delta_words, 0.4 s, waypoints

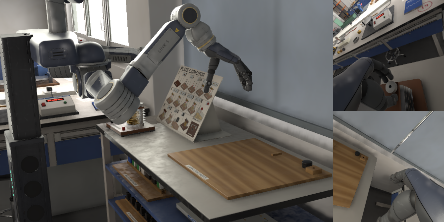R 157 292 1430, 0 100 0, 99 0 15, 96, tips 15 -12 123, 21 106 124, 4 106 125, -13 107 122, -28 104 102. L -193 511 2372, 0 100 1, 74 1 -67, 32, tips 15 -23 124, 24 -70 126, 6 -70 125, -10 -40 66, -22 -39 59. Base. Camera 651, -1 24 97, 100 5 0

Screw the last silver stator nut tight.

R left 1t500500500 L left 1 near 1 ccw 1 close 1t500500500i500500500m500500500r500500500l500500500 B500500500
